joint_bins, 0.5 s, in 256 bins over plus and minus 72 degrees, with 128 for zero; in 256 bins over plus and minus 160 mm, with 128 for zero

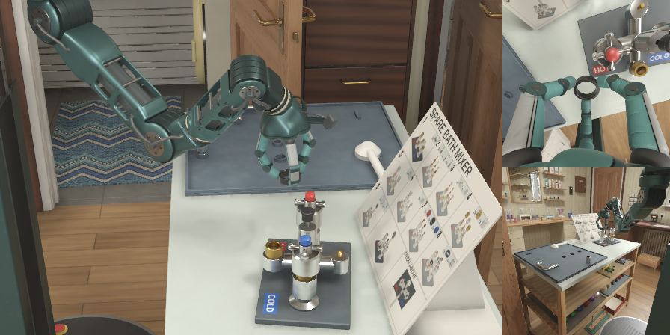R joints 36 49 90 48 -113 133, 545 -232 171, 10 2 -99, -76 -64 -10, 38, tips 0 -27 152, 24 14 152, -24 14 152. Torso joints 606. Base. Camera 468 -1632 956, 0 88 -48, 100 -1 -1

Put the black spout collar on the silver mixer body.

144 138 95 123 132 106 40 128 128 128 128 128 128 128 128 128 128 128 128 128
